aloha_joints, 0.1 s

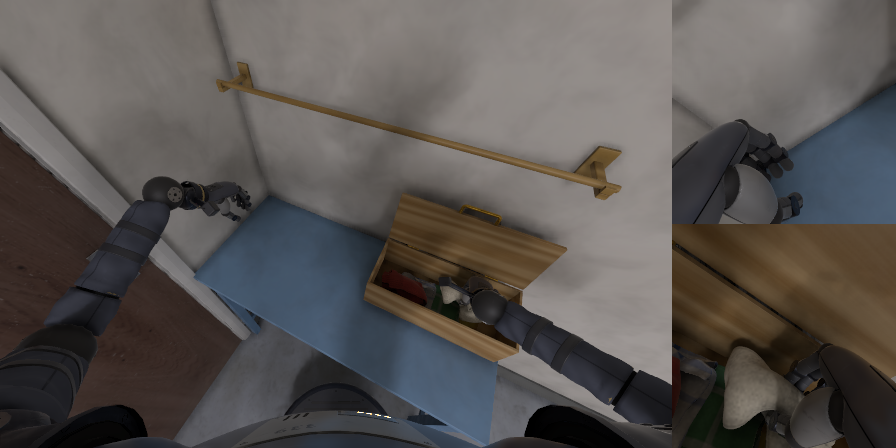R joints 1 53 -41 98 0 -58 89, 422 -389 88, 1 -1 -100, 82 -57 2, 12, tips 18 34 124, 21 61 125, 4 60 125, -13 56 122, -28 57 109. L joints 26 39 -21 89 59 -58 -13, 604 273 278, 8 -14 -99, -88 45 -14, 24, tips 15 -27 124, 21 -66 125, 4 -66 126, -13 -66 122, -28 -69 109. Torso joints 892. Base. Head 0 52. Camera 125 0 836, 61 0 -79, 0 -100 0
[0.461, 0.682, -0.361, 1.545, 1.025, -1.020, -0.233, 0.25, 0.015, -0.027, 0.124, 0.021, -0.066, 0.125, 0.004, -0.066, 0.126, -0.013, -0.066, 0.122, -0.028, -0.069, 0.109, 0.015, 0.930, -0.712, 1.718, 0.003, -1.004, 1.560, 0.12, 0.018, 0.034, 0.124, 0.021, 0.061, 0.125, 0.004, 0.060, 0.125, -0.013, 0.056, 0.122, -0.028, 0.057, 0.109, 0.892, 0.000, 0.000, 0.000, 0.000, 0.909]

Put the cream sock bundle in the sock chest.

[0.460, 0.682, -0.361, 1.546, 1.025, -1.019, -0.233, 0.25, 0.015, -0.026, 0.125, 0.021, -0.067, 0.126, 0.004, -0.067, 0.126, -0.013, -0.066, 0.122, -0.028, -0.069, 0.110, 0.012, 0.923, -0.717, 1.705, -0.013, -0.986, 1.559, 0.00, 0.017, 0.047, 0.119, 0.021, 0.052, 0.123, 0.005, 0.057, 0.123, -0.012, 0.055, 0.122, -0.028, 0.056, 0.109, 0.892, 0.000, 0.000, 0.000, 0.000, 0.909]
